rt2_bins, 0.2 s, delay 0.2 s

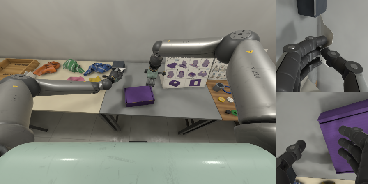R 627 -94 974, 13 6 -99, -99 8 -12, 59, tips 0 -39 145, 23 37 147, 0 37 147, -23 37 146. L 725 165 980, 90 -22 -37, 37 -4 93, 0, tips 0 6 145, 23 -1 145, 0 -7 148, -23 -5 145. Base. Head 0 56. Camera 127 2 1551, 56 0 -83, 0 -100 0

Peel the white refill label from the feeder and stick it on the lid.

0 128 128 128 128 128 128 137 128 128 128 128 128 128 128 128 128 128 128 128 99 99 130 128 130 132 255 128 128 128 128 127 129 128 128 128 128 127 129 128 128 128 128 128
